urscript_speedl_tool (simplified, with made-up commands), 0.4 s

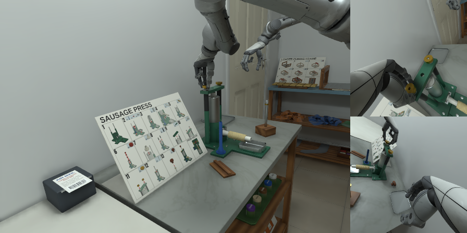R 431 149 1308, 1 100 0, -100 1 -8, 45, tips 14 20 134, 25 81 135, 7 81 135, -11 43 71. L 124 169 987, -1 100 -1, 36 -1 -93, 23, tips 15 -30 134, 26 -70 136, 7 -69 135, -11 -45 61. Base. Camera 1202, -2 30 96, 100 7 0

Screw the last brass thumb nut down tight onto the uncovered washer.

right: speedl(in_tool([-0.001, -0.002, 0.000, 0.00, 0.00, 0.00]), a=5)
right: rq_move(146)
right: set_thumb([0.000, 0.000, 0.000])
right: set_index([0.000, 0.000, 0.000])
right: set_middle([0.000, 0.000, 0.000])
right: set_ring([0.000, 0.000, 0.000])
left: speedl(in_tool([0.001, -0.003, -0.001, -0.01, -0.02, 1.32]), a=5)
left: rq_move(235)
left: set_thumb([-0.002, 0.002, 0.000])
left: set_index([0.000, 0.000, 0.000])
left: set_middle([0.000, 0.000, 0.000])
left: set_ring([0.000, -0.003, 0.000])
set_base([0.000, 0.000, 0.000])
